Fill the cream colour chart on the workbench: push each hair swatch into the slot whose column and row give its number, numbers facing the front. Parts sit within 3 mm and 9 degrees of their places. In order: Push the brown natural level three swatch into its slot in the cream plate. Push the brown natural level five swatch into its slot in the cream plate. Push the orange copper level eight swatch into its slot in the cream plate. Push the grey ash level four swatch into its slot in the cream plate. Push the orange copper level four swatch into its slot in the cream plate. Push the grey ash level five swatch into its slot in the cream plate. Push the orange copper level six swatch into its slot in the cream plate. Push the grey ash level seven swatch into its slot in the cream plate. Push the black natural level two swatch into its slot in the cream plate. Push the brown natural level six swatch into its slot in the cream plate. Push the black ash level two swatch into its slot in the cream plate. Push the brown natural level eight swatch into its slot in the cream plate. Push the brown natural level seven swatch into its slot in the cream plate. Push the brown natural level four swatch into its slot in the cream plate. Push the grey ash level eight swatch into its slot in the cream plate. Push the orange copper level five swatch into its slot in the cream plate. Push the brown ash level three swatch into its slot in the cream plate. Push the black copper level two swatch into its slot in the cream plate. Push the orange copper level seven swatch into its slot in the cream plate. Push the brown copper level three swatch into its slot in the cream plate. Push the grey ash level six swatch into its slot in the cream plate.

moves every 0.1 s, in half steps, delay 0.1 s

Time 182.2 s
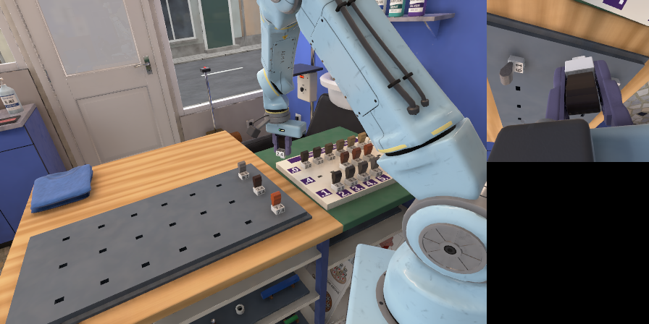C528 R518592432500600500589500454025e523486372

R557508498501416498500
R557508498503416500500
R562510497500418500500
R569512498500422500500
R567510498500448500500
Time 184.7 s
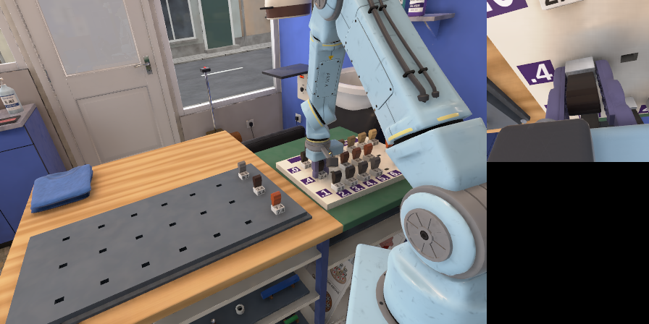C528 R542616431500600499592500540034e543494390

hold
hold
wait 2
R500476500
R500450500
R500426497
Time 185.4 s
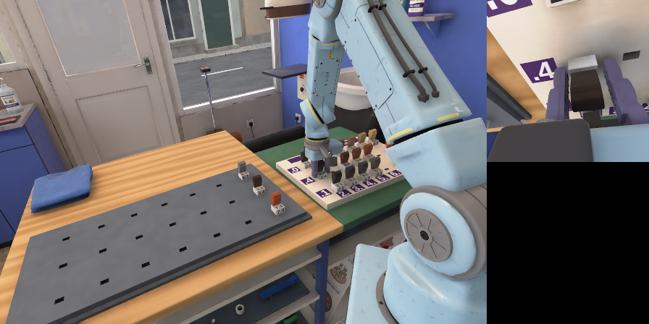C528 R542612431500600499592500540034e543490387

R494418492
R470428470500498500500
R447446445
R431474429500498500500
R427496426500496500500
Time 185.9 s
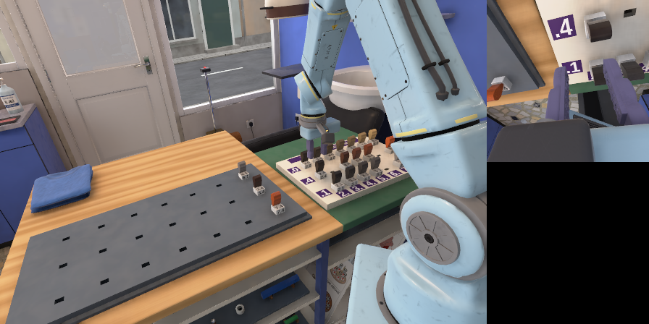C528 R534594423500600500591500540034e540479370

R425510424
R424516423500498500500
R427520426500498500500
R430522428
R442518438500498500500
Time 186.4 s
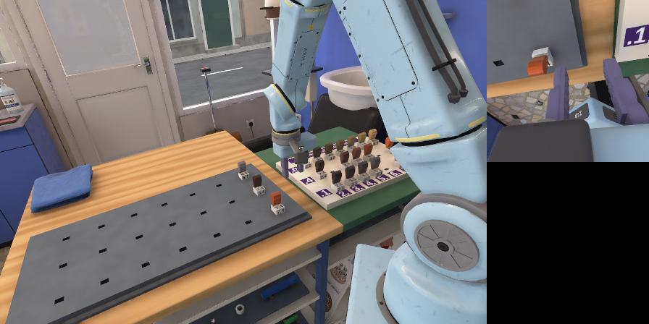C528 R514597402500600500590500543034e529478360

R458514454
R478508476
hold
R500500500
hold
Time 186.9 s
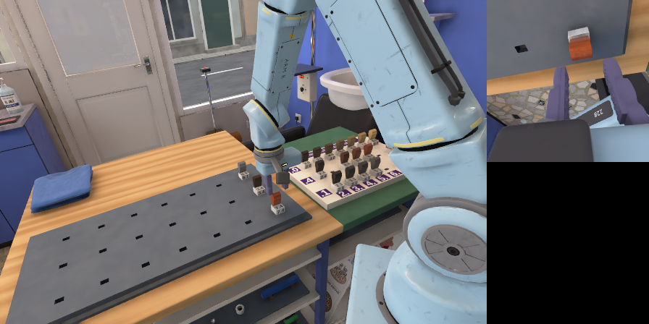C528 R506600394500600500590500543034e525478358

R500504500
R500524503
R500548503500498500500
R500558503
R500556500
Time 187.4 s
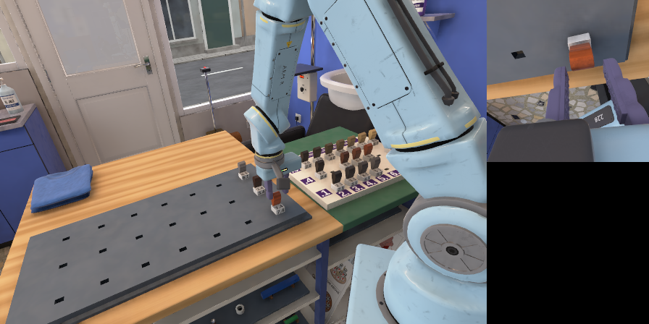C528 R506607394500600500590500544034e521483364

R502542501
R502524501500500500466
R503510500
R502502501
R502500501
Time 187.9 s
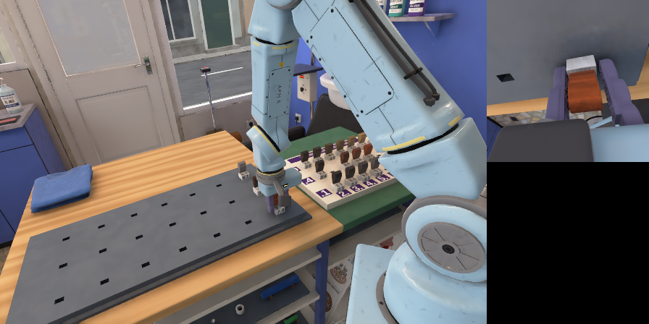C528 R506615394500600500590500544026e519487369

R502500501
hold
hold
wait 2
R500486500
R500468500
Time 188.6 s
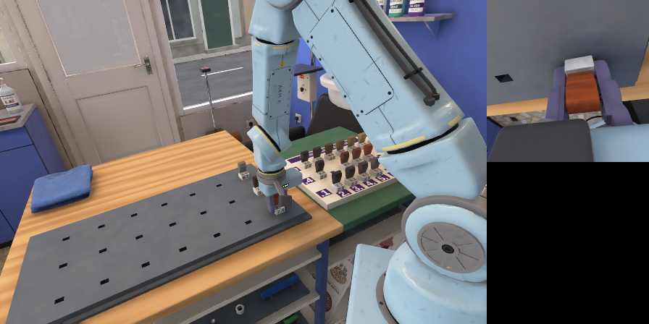C528 R507615395500600500590500544025e520486369

R500442500
R505422504
R527418517
R556426536
R582448555500502500500
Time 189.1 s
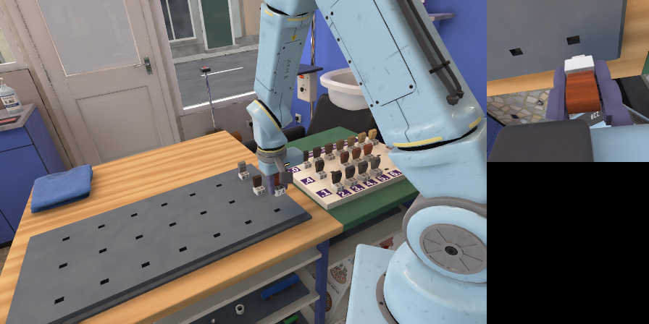C528 R511597397500600500590500544025e531475357

R595472564
R600488568
R604492569500502500500
R604496569
R603502570
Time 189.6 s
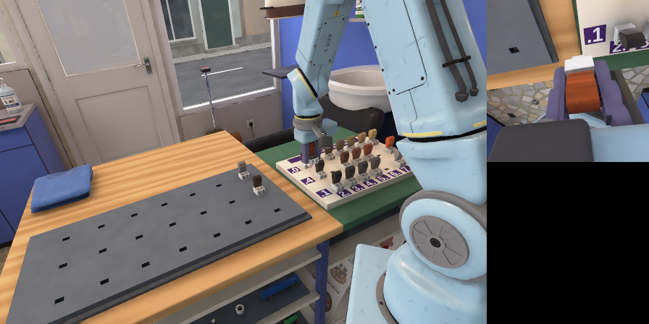C528 R537590415500600500590500543025e545476366

R603504570
R603506568501502498500
R603508568
R600510568500502500500
R601510569500502500500
